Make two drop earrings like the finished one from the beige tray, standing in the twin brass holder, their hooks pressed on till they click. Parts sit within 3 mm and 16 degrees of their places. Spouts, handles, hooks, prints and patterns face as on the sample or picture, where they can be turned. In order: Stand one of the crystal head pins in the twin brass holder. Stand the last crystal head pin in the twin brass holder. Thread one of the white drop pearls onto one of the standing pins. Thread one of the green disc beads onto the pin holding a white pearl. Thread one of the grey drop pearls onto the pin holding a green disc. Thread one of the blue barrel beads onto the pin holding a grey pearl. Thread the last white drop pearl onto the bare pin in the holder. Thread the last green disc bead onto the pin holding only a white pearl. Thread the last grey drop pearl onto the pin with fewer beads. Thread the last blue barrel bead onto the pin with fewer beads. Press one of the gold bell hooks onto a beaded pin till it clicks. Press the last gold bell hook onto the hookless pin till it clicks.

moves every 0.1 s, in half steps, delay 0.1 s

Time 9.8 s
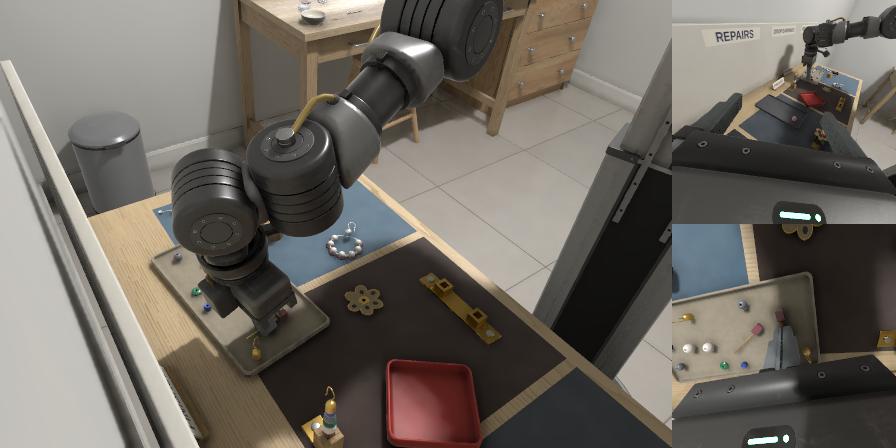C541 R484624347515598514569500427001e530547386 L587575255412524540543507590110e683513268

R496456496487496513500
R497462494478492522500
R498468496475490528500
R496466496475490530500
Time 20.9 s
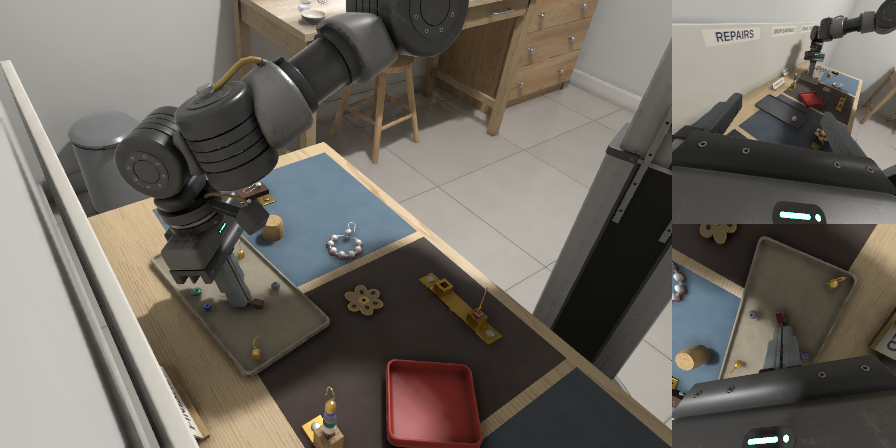C541 R476626357530595493476500403001e520543389 L587575255412524540543507590110e683513268

R500480502500498502500
R498464502501496506500
R496466502502490516500
R496478502506484527500
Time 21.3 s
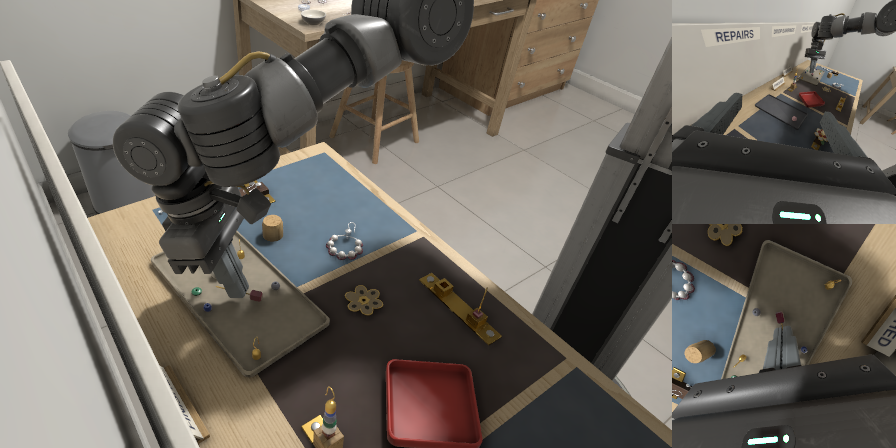C541 R475620357525597494479500402001e524546390 L587575255412524540543507590110e683513268

R498486504507480533500
R496488504505478533500
R496490502503478532500
R496490502503478534500
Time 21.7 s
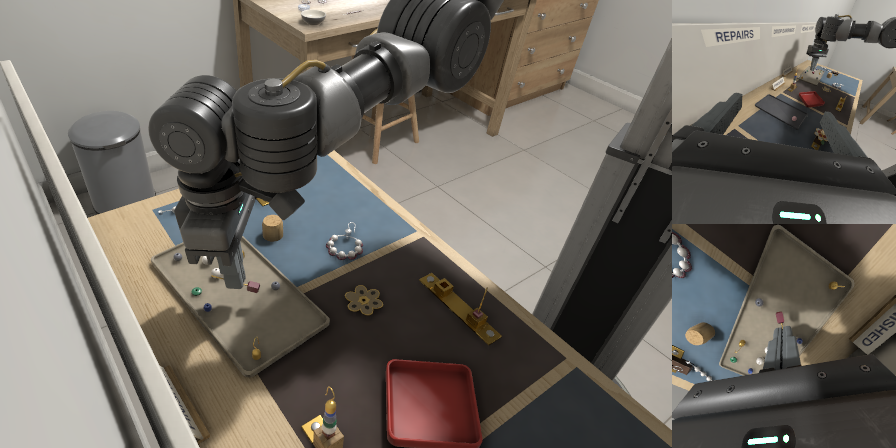C541 R474617357502600500494500400001e531556396 L587575255412524540543507590110e683514268

R498488502501480534500
R500488502499480534500
R502488500499478534500
R504488500499478534500
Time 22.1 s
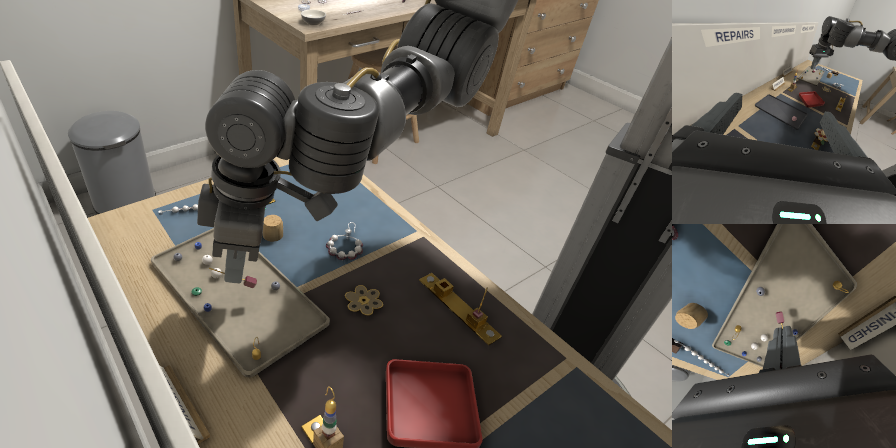C541 R474615358477597498509500400001e538563405 L587575255412524540543507590110e683514268

R504486498497480534500
R506488499495480534500
R512488499493480535500
R520488502491482535500
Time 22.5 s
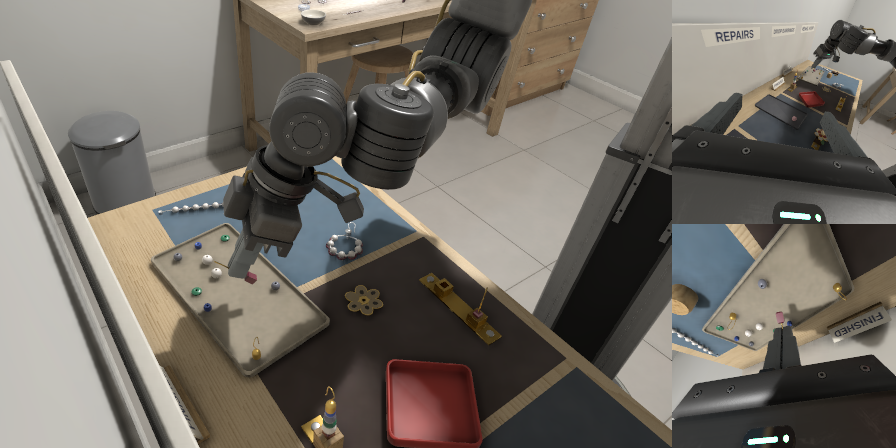C541 R475612357455589490524501403001e548570413 L587575255412524540543507590110e683514268

R536486503491484535500e579530554
R556486505491484535500e583528562
R582490508493486533500e588524569
R601494512493486531500
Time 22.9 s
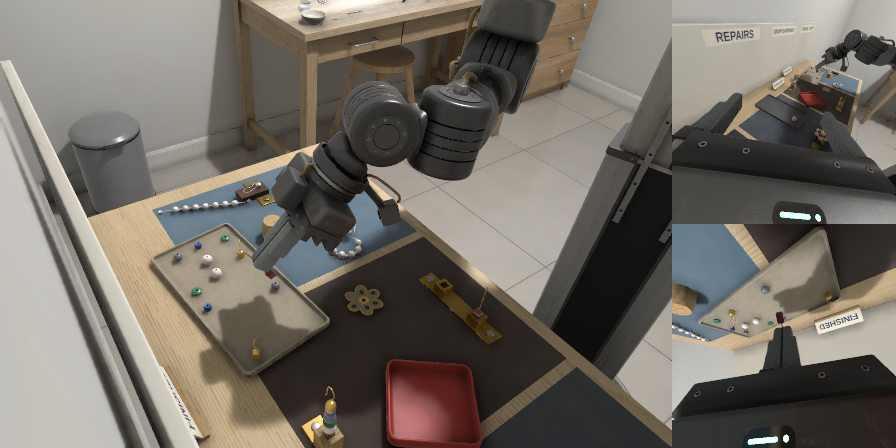C541 R486610358437575478534501406001e564576426 L587575255412524540543507590110e683514268

R611498513493488529500
R613500513493488529500
R613500513489488529500
R611498513487486529500
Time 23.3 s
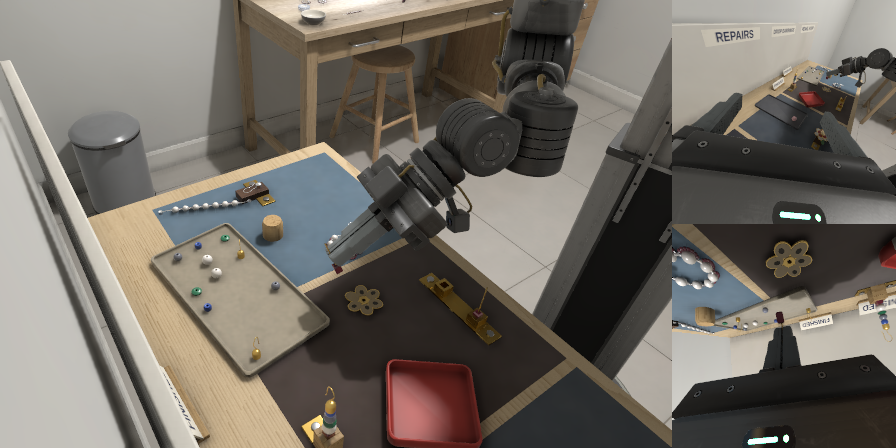C541 R509609361425558468542504409001e583577441 L587575255412524540543507590110e683514268

R612500511485484529500
R613502511483482527500
R610506510480482524500
R596510509480484520500e525484555
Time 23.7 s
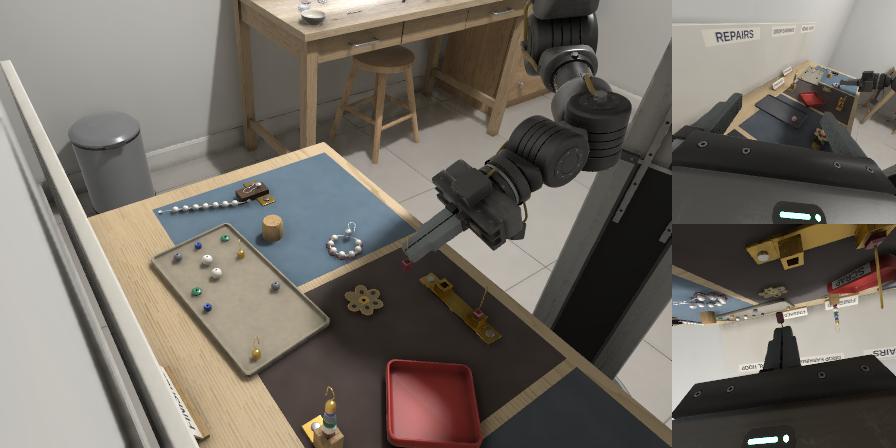C541 R532609364421539453552502415001e595573456 L587575255412524540543507590110e683514268

R562518506487488513500
R530524503493494507500
R508518499
R502508498
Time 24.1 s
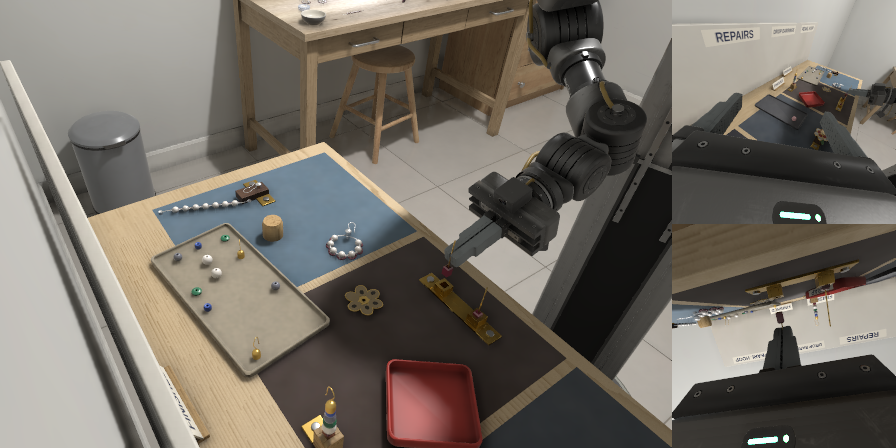C541 R541613364421531446556500417001e596572460 L587575255412524540543507590110e683513268

hold
hold
R500508502
R498516502
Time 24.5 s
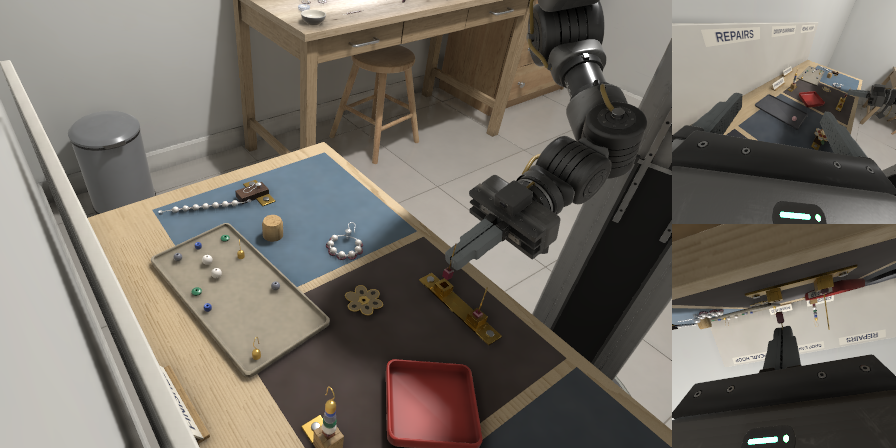C541 R541613364421531446556500417001e596572460 L587575255412524540543507590110e683513268

R498516500
R498512500
R500508500
R500506500
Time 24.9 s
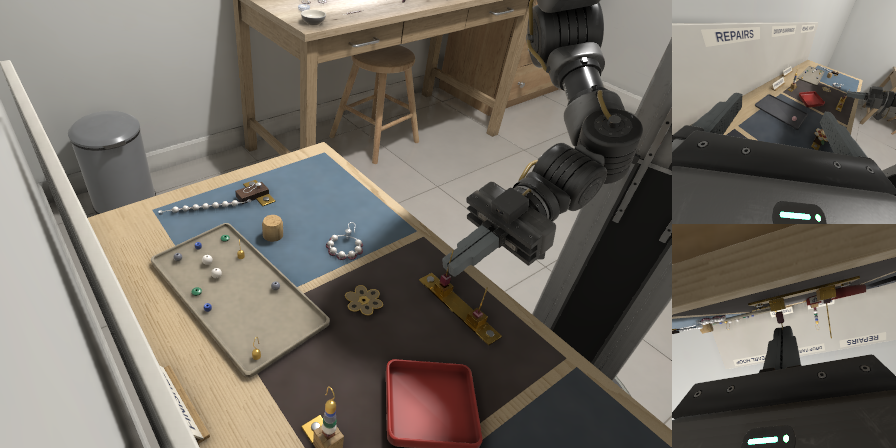C541 R541616364421531446556500417001e596572459 L587575255412524540543507590110e683513268

R500506500
R500508500
hold
hold
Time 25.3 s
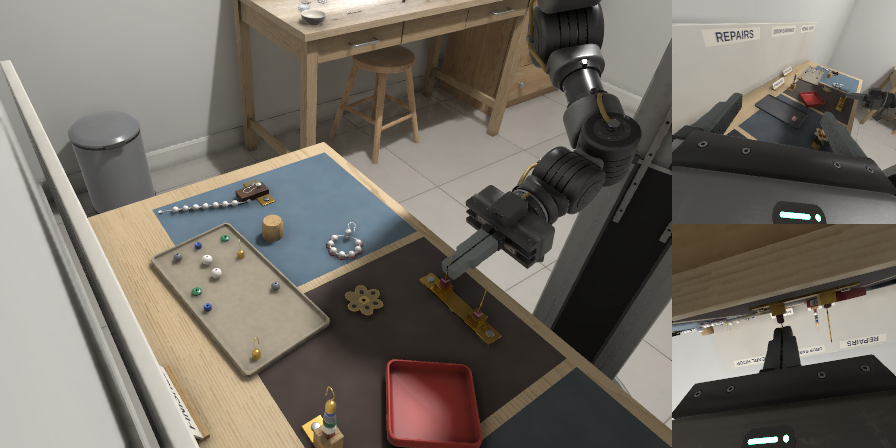C541 R541617364421531446556500417001e596573458 L587575255412524540543507590110e683513268

hold
R500502502
R500506502
R500508500
R500506500
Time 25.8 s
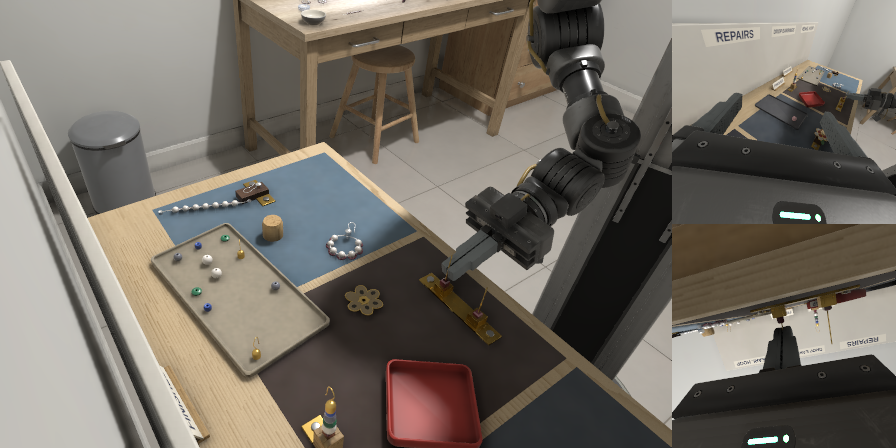C541 R541618364421531446556500417001e596573458 L587575255412524540543507590110e683513268

hold
hold
hold
R500500500500500500518
hold
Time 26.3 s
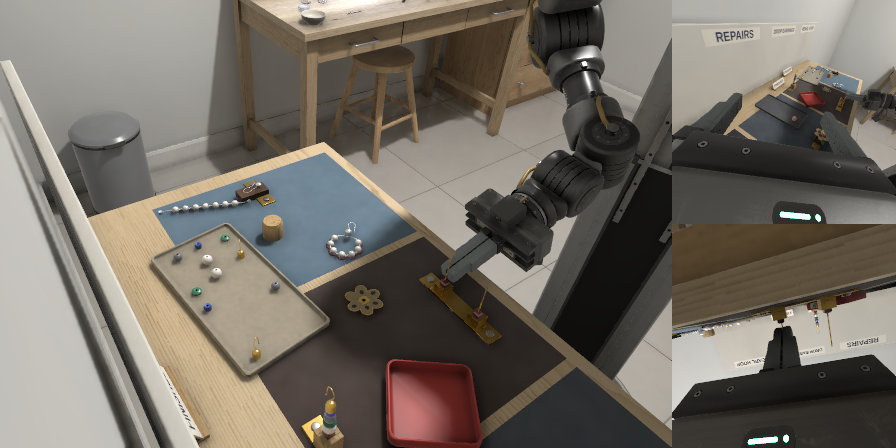C541 R541619364421531446556500417001e596573458 L587575255412524540543507590110e683513268

hold
hold
hold
hold
R500488502
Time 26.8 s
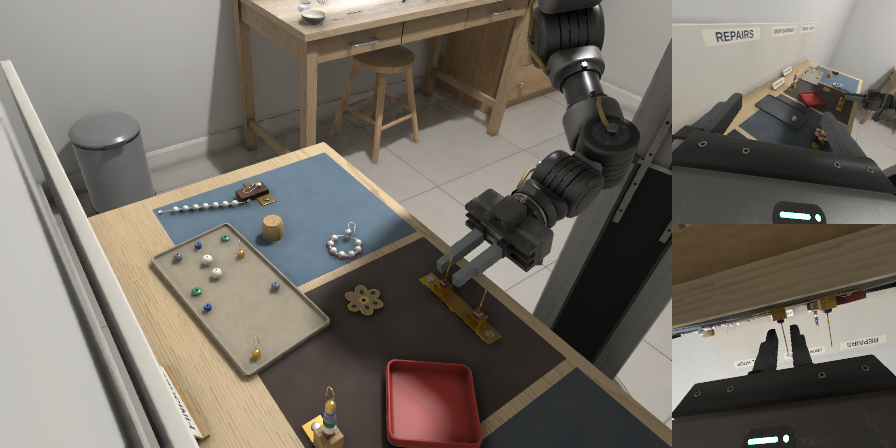C541 R541619364421531446556500417018e596573458 L587575255412524540543507590110e683513268

R500464502
R498446502504498500500
R494440499510496505500
R486452499519492508500
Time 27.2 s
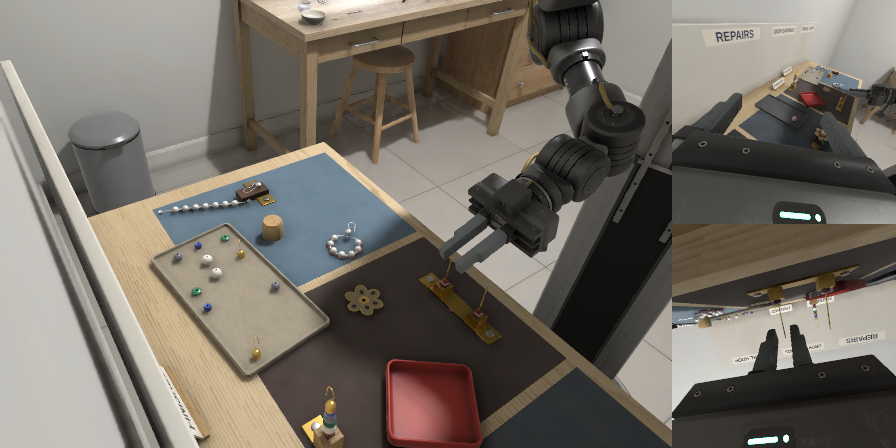C541 R541611365422532446557502418018e596572460 L587575255412524540543507590110e683513268

R476472500527490513500
R468488501531488515500
R464496501533488515500
R466500503535486513500
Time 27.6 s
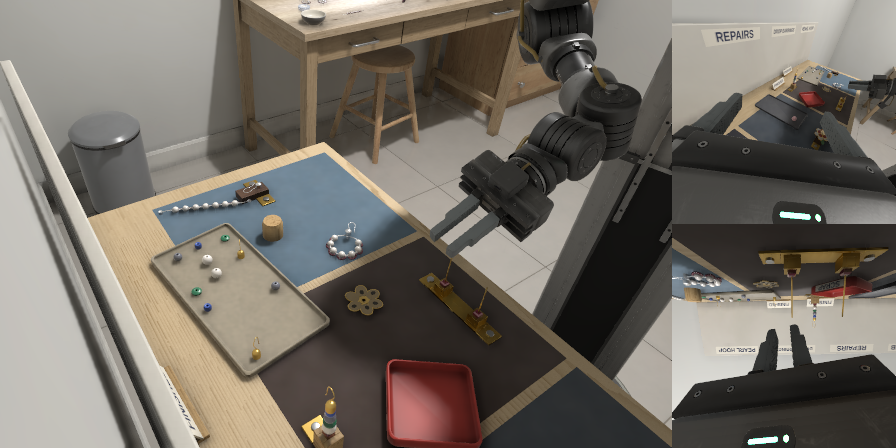C541 R535606364423535447562526426018e591573462 L587575255412524540543507590110e683513268

R466500503535486513500
R466500501533486513500e460506498
R466502501533486513500e458506498
R466502501533484513500
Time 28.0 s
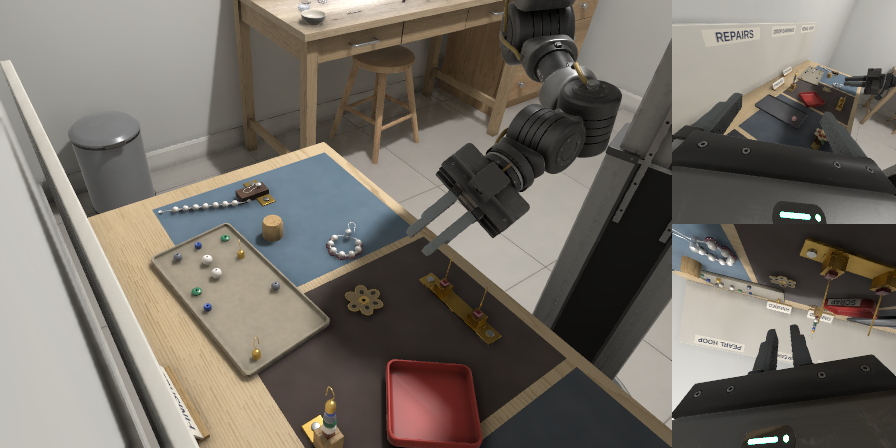C541 R529606365424540448565546440018e586574462 L587575255412524540543507590110e683513268

R466502501533484513500
R468502501533484513500
R468502503533482513500
R468504503533482513500
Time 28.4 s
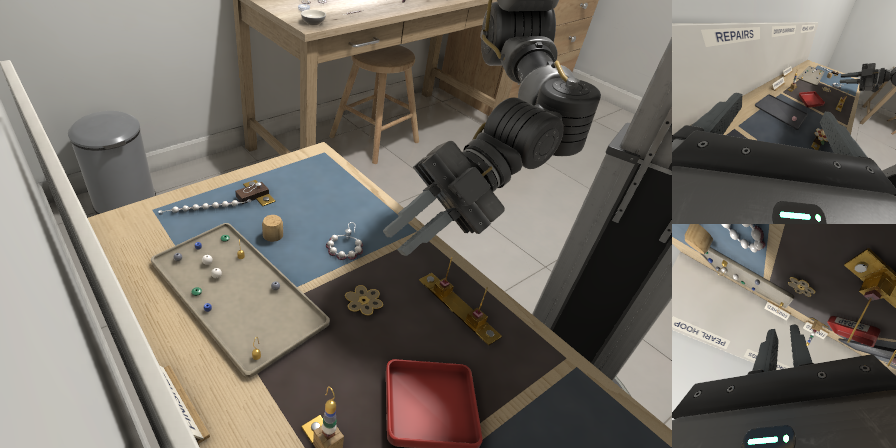C541 R522606365426545450566564461018e578575461 L587575255412524540543507590110e683513268

R466504501533482513500
R466504501533482513500
R466502503533482513500
R466502503531482511500
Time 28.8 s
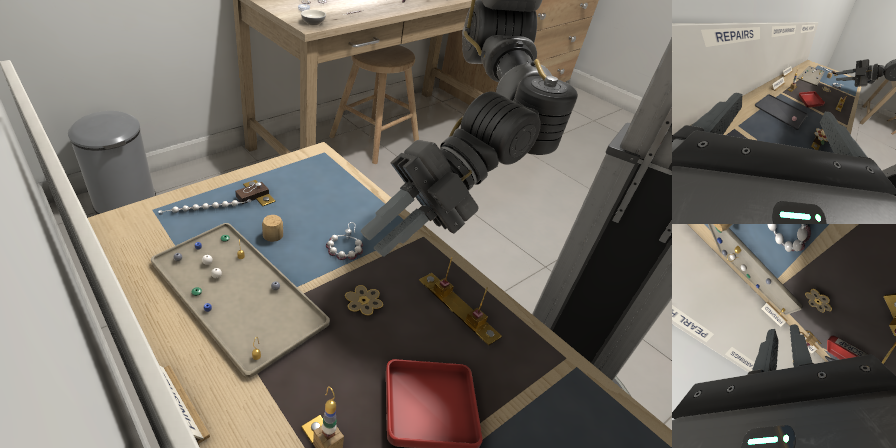C541 R514607365428550451562578489018e568575461 L587575255412524540543507590110e683513268

R466502501531480511500
R468502501531480513500
R468502503531480513500
R468502501529480511500
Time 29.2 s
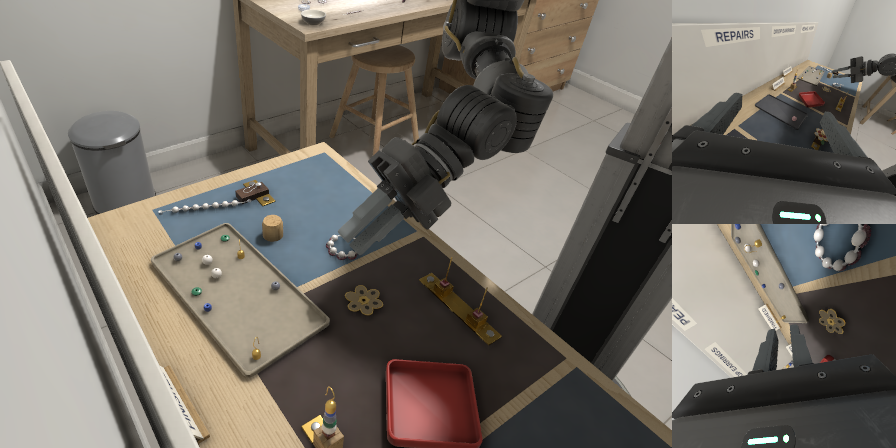C541 R508608365430554453555583513018e562574461 L587575255412524540543507590110e683513268

R466502501531478511500
R466504501531478511500
R466504503531478511500
R468502501529476511500
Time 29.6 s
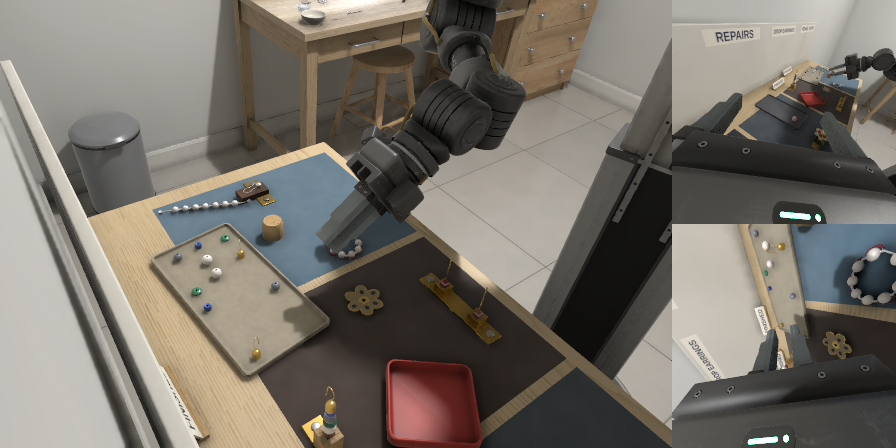C541 R501608365433558455544581538018e552572461 L587575255412524540543507590110e683513268

R468502501529476511500
R468502503529476511500
R466502503529476511500
R466502503529476509500
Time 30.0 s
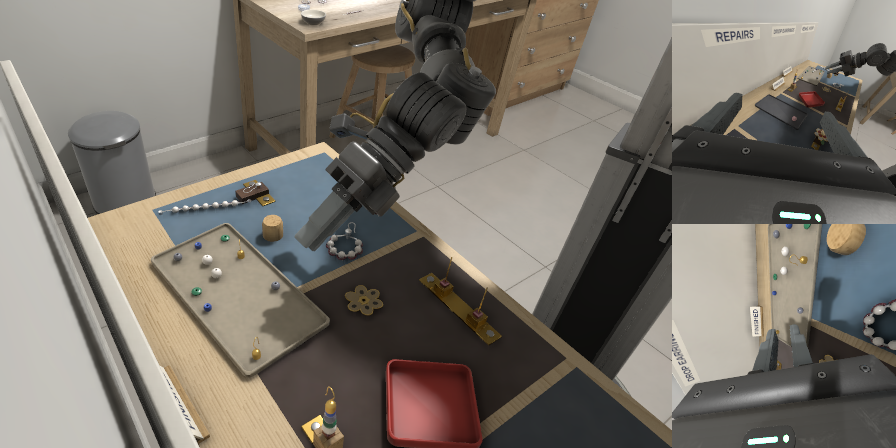C541 R494609366435563456529573562018e542569462 L587575255412524540543507590110e683513268

R468502501529476509500
R468502501527476511500
R468502501527474511500
R466502503527474509500
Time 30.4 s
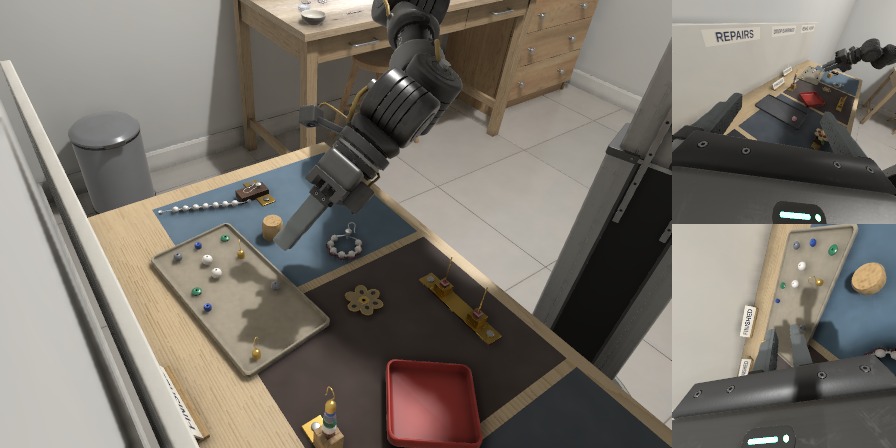C541 R487609366438566459512560579018e532565463 L587575255412524540543507590110e683513268

R468502503527474509500
R468502501527474509500
R468502501527472509500
R468504501527472509500
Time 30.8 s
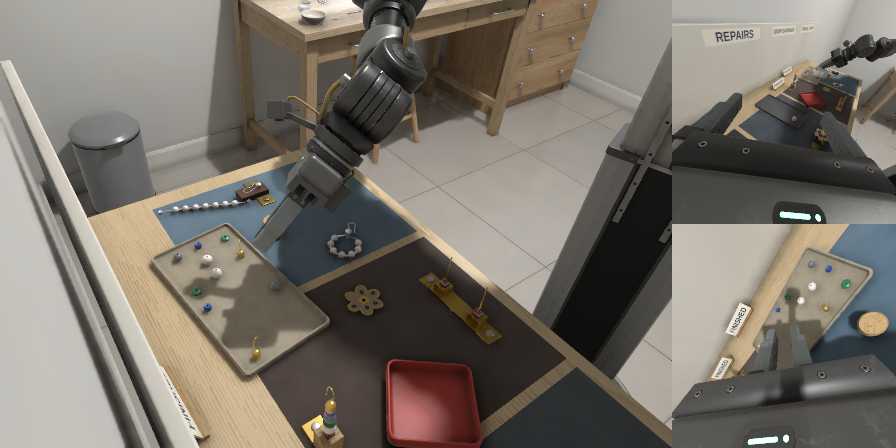C541 R480610366441570461492543590018e524560463 L587575255412524540543507590110e683513268

R470504501526472506500
R468504501526472506500
R466504503525472508500
R468508501525470508500
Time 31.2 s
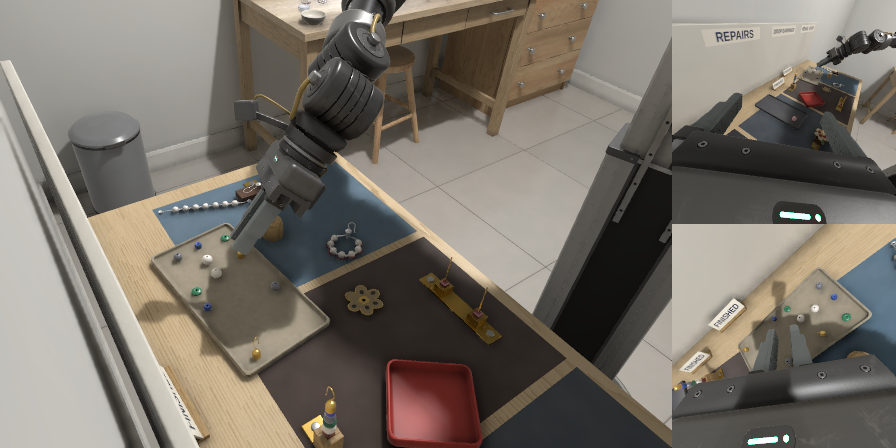C541 R472611366444574463469522592018e517555462 L587575255412524540543507590110e683513268

R470508501526470506500
R470510501524472506500
R474514502522474506500
R480520502518480504500
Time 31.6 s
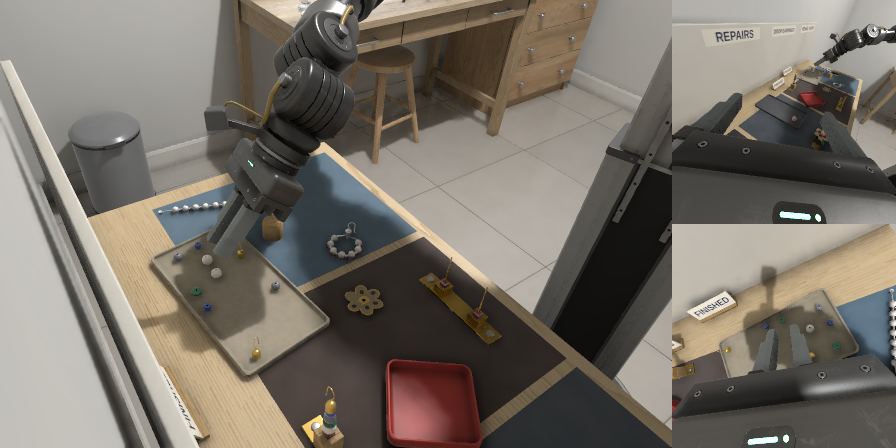C541 R467613367447577465452507587018e513552459 L587575255412524540543507590110e683513268

R488526501510486503500
R496526502
R500512500502498500500
hold
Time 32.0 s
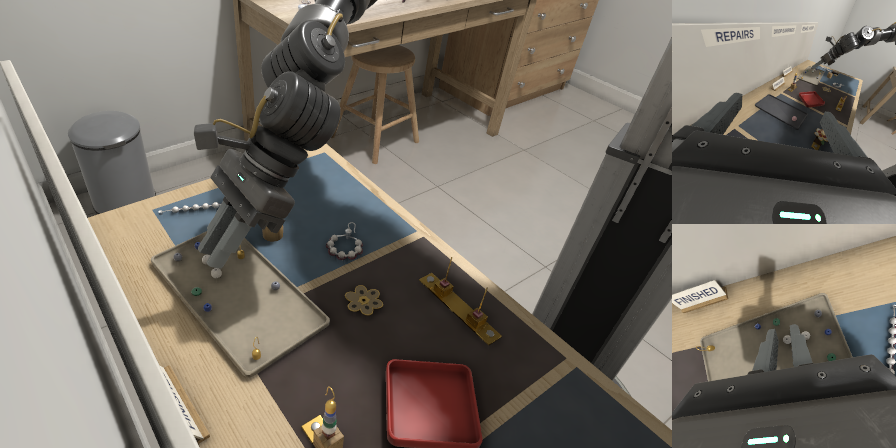C541 R464618367449579466444500583018e510551457 L587575255412524540543507590110e683513268

hold
hold
R500518502
R498534502
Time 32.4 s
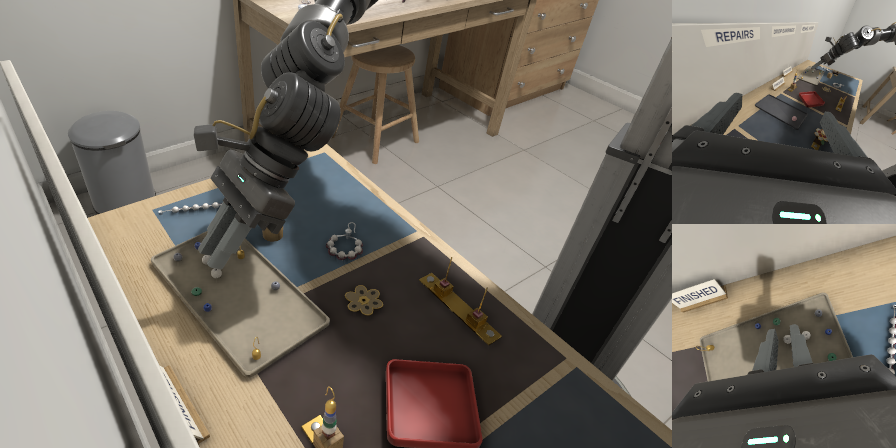C541 R464619367449579466444500583018e511551457 L587575255412524540543507590110e683513268

R498536500
R500526500
R500516500
hold
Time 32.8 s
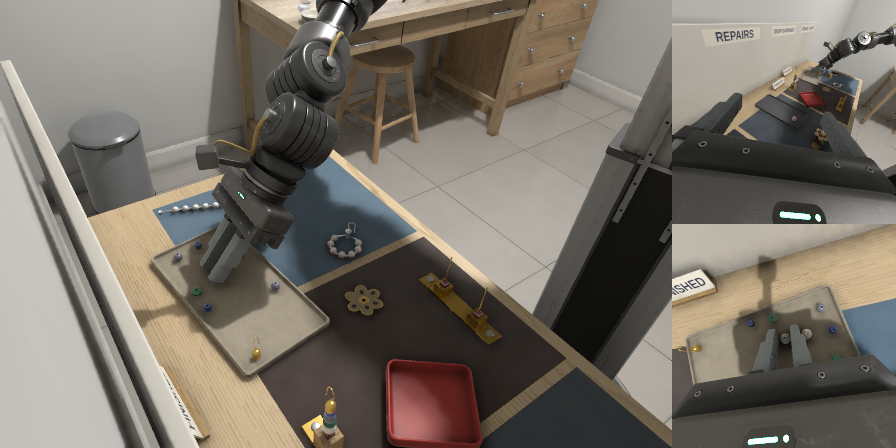C541 R464625367449579466444500583018e512553455 L587575255412524540543507590110e683513268

hold
hold
R502498502500500500481
hold
R500500500
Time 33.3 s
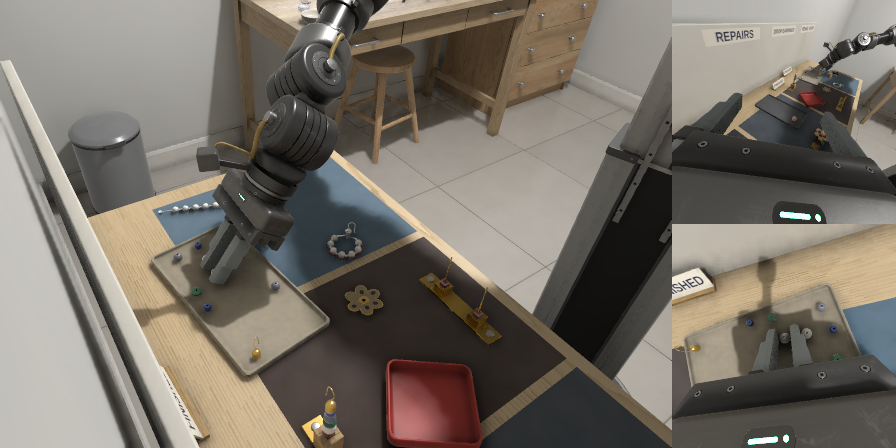C541 R464625367449579466444500583018e512553455 L587575255412524540543507590110e683513268

hold
hold
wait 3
R500476500
R502452500
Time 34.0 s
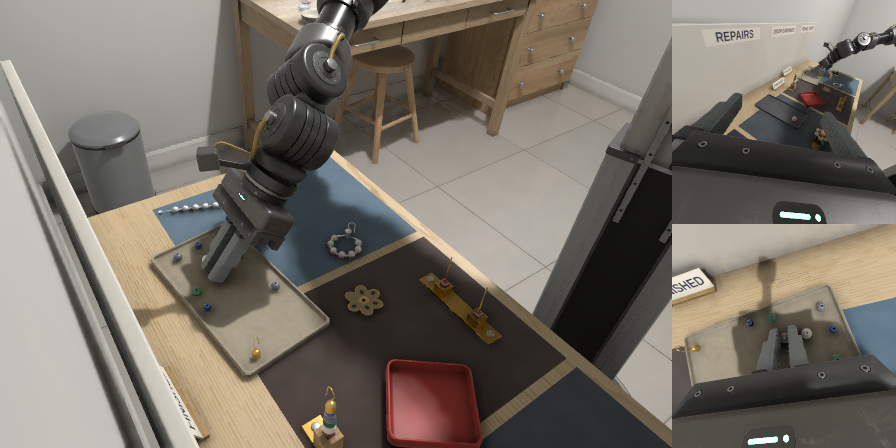C541 R464624367449579466444500583013e511552455 L587575255412524540543507590110e683513268

R510440499500496500500
R528446497500490500500
R561454492500482500500e504496526
R591464489500476500500e511502527
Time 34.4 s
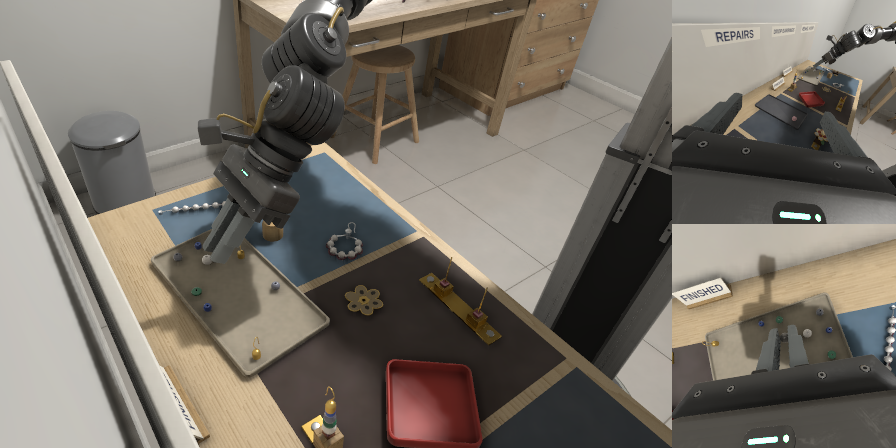C541 R467614367450579464442500581013e510550459 L587575255412524540543507590110e683513268

R612474486500474500500
R616482487500474500500
R618488487500472500500
R616488487500472500500
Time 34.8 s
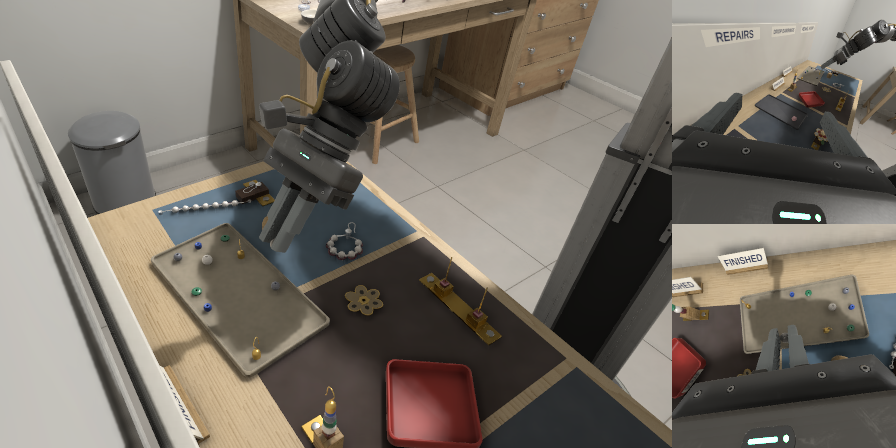C541 R491608364458579455427499568013e513551464 L587575255412524540543507590110e683513268

R618488487500472498500
R620488485498472498500
R618488487498474500500
R620488487500472500500e532528497
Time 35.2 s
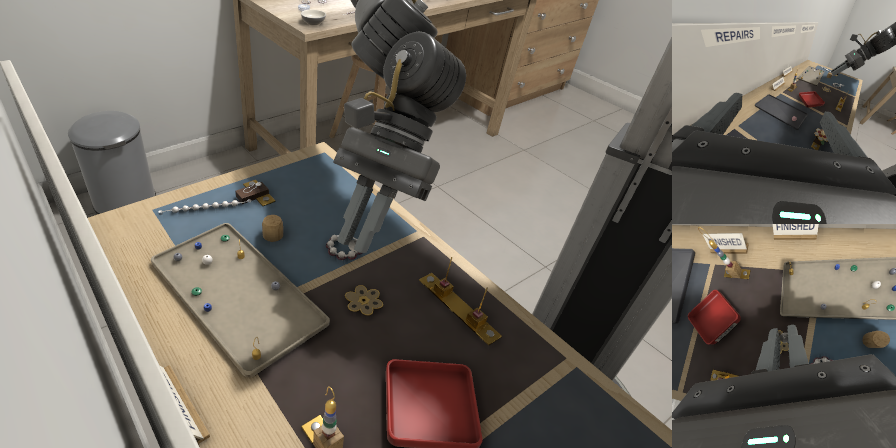C541 R515605361468579448415500552013e516554465 L587575255412524540543507590110e683513268

R618486487500472500500
R618488487500472500500
R609496490500476500500
R595502491500478500500
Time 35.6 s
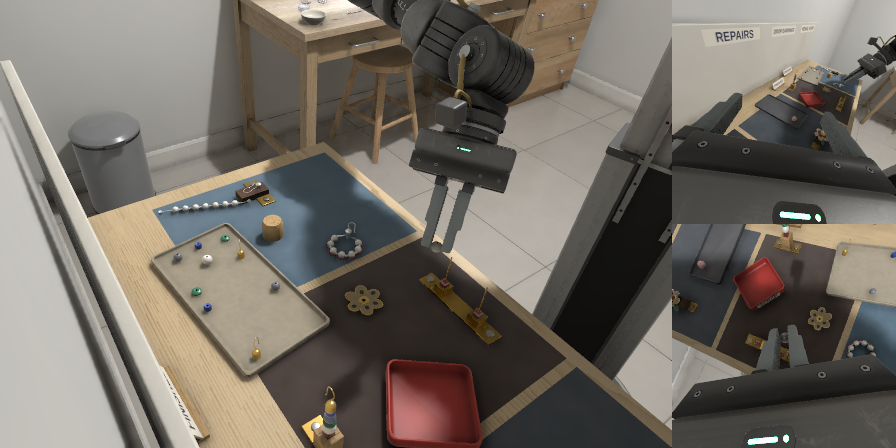C541 R540603359479579443406500534013e525561463 L587575255412524540543507590110e683513268

R563512494500486500500
R530518497500492500500
R510516499
hold
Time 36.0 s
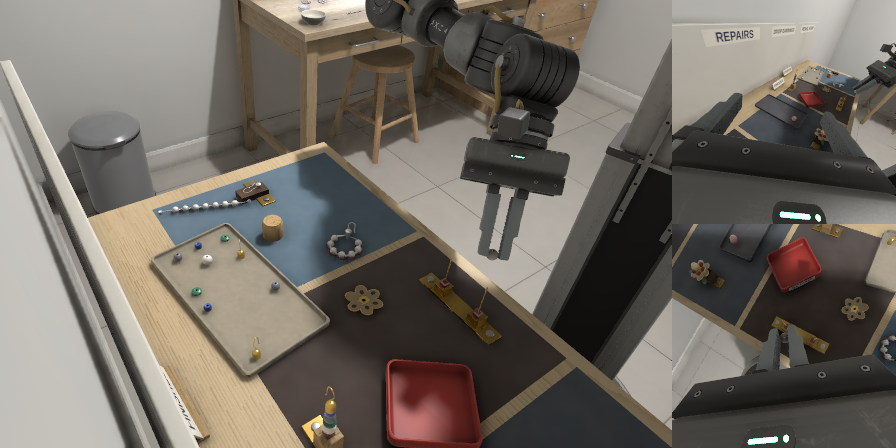C541 R551605358484579441403500526013e530564461 L587575255412524540543507590110e683513268

hold
hold
R495500485
R491502471
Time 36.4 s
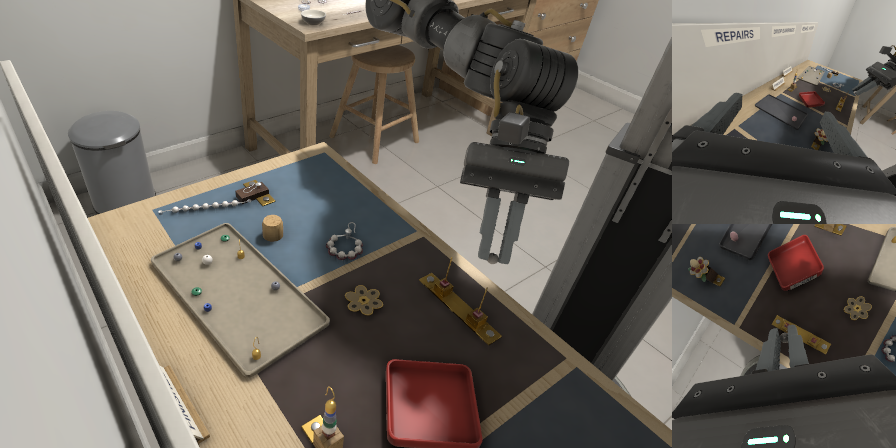C541 R551606358484579441403500526013e530564461 L587575255412524540543507590110e683513268

R489504465
R491508469
R494506479
R499506492
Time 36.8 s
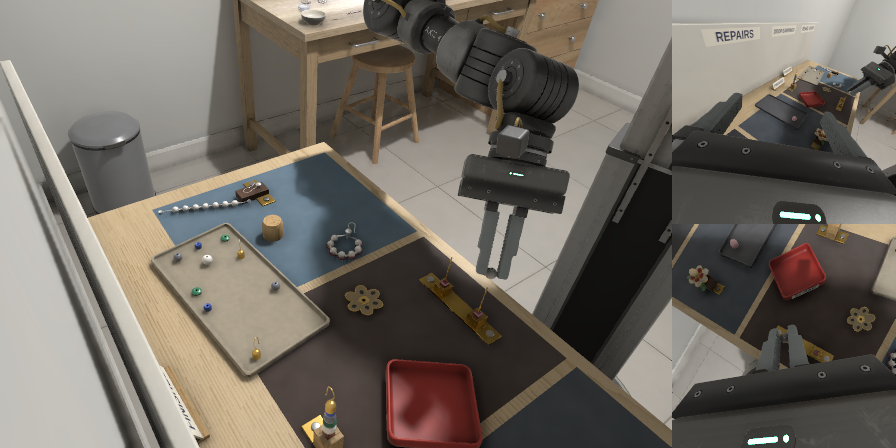C541 R549607351484579441403500526013e529565455 L587575255412524540543507590110e683513268

R500506498
R498508500
R498508500
R500508500
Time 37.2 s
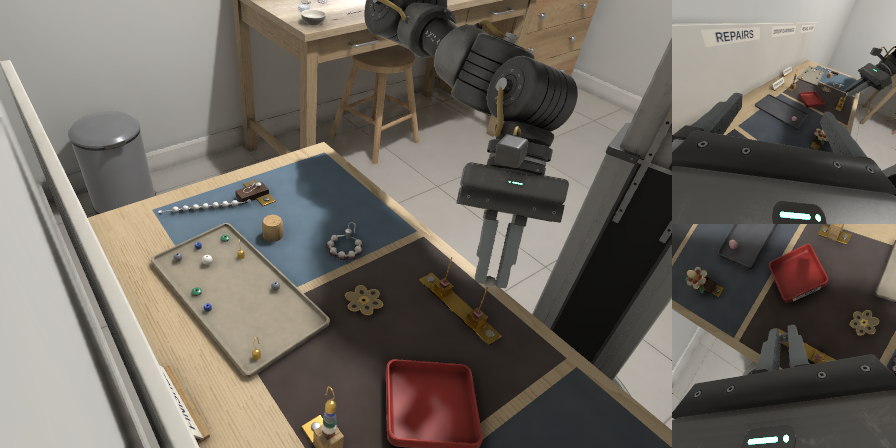C541 R549608350484579441403500526013e530565455 L587575255412524540543507590110e683513268

R500508500
R502508502
R502506502
hold
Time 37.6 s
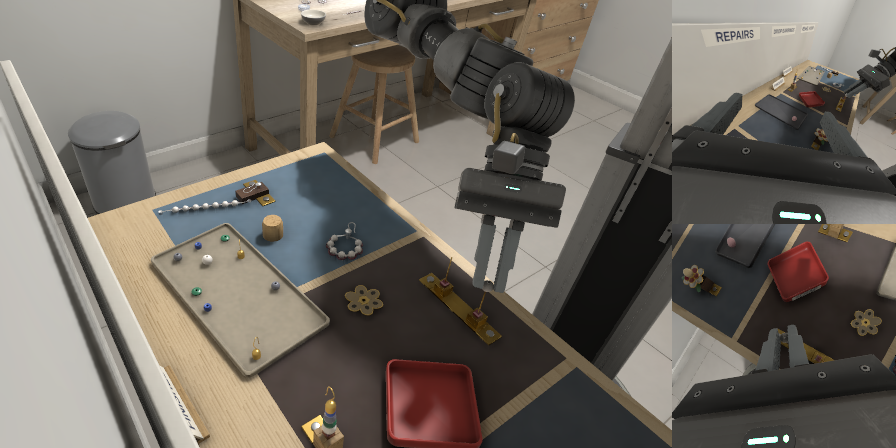C541 R549610350484579441403500526013e530565455 L587575255412524540543507590110e683513268

hold
hold
R500514500
R500528500
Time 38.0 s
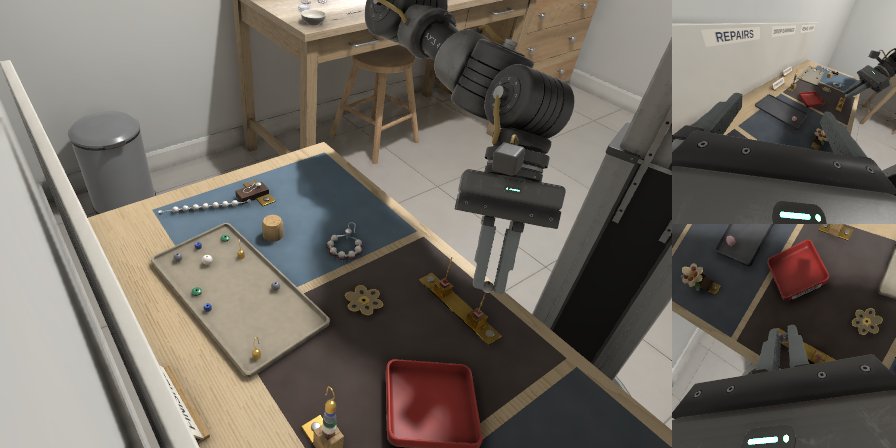C541 R549611350484579441403500526013e530565455 L587575255412524540543507590110e683513268

R500538500
R500538500
R500532502
R500524502
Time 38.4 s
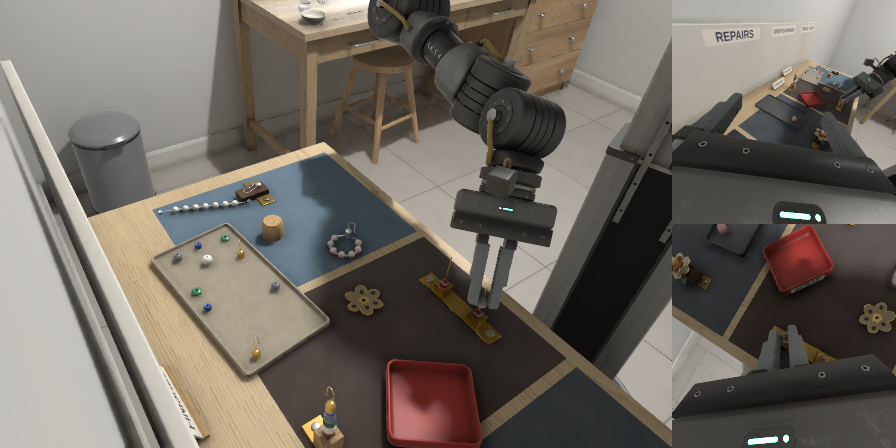C541 R549619350484579441403500526013e531566455 L587575255412524540543507590110e683513268

R500514500
hold
hold
hold
R500500500500500500510
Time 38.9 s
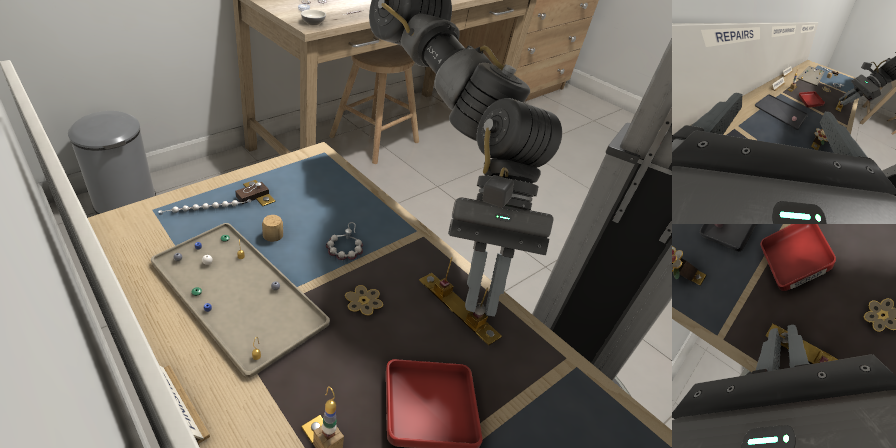C541 R549620350484579441403500526013e532566455 L587575255412524540543507590110e683513268

R500500500500500500507
hold
hold
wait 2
R500486500
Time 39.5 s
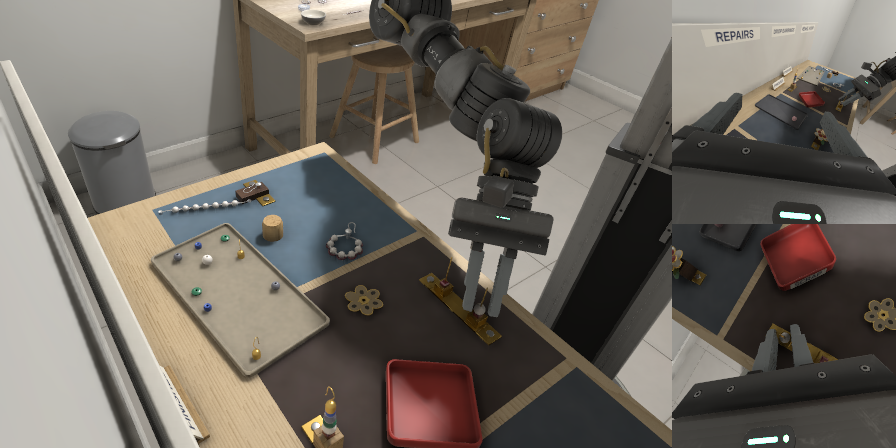C541 R549620350484579441403500526020e532566455 L587575255412524540543507590110e683513268

R500464500
R498446500e494496503
R498438500500502500500
R484448502500506500500
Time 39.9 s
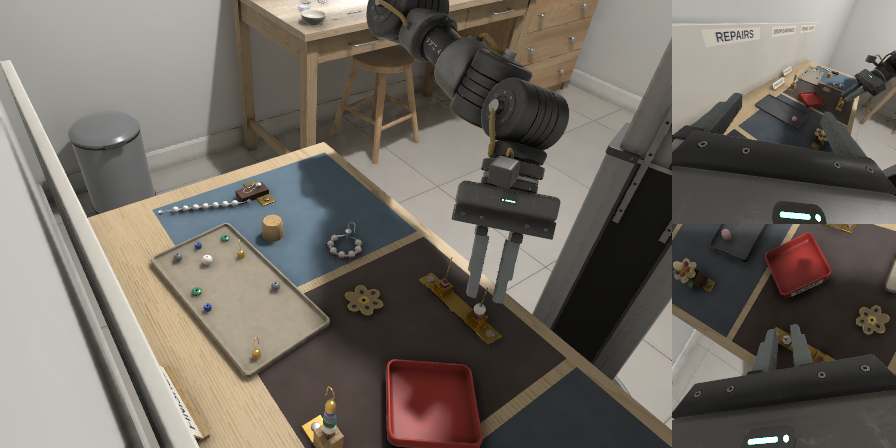C541 R549611350484579441404500526020e530566455 L587575255412524540543507590110e683513268

R455466506500510500500
R425484509500516500500
R399496510500522500500
R384504511500524500500
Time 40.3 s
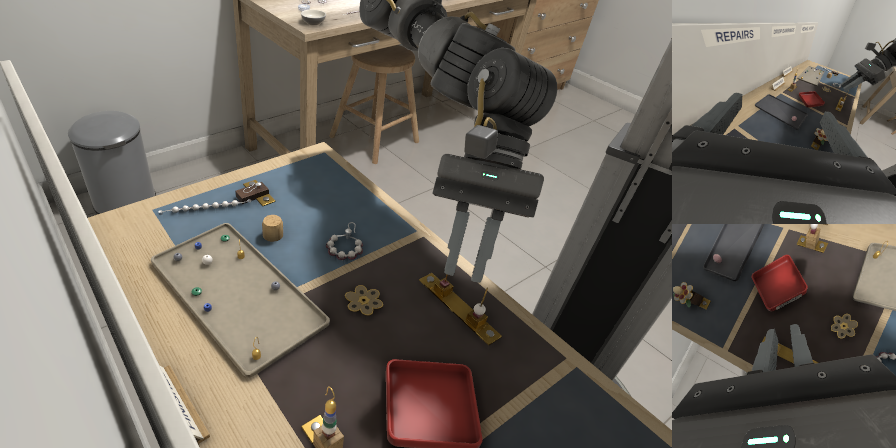C541 R538606351479579443406500534020e527564457 L587575255412524540543507590110e683513268

R380506511500526500500e481486510
R382508513500526500500
R384508513500526500500
R382506513500526500500
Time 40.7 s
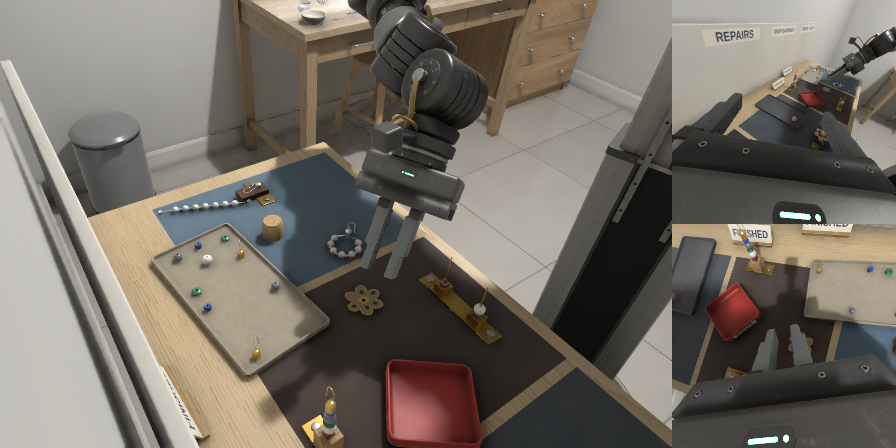C541 R511608354468579448415500553020e522559459 L587575255412524540543507590110e683513268

R380506513500526500500
R382506513500526500500e481490488
R384506513500526502500e483492484
R384508513500526502500e482492478
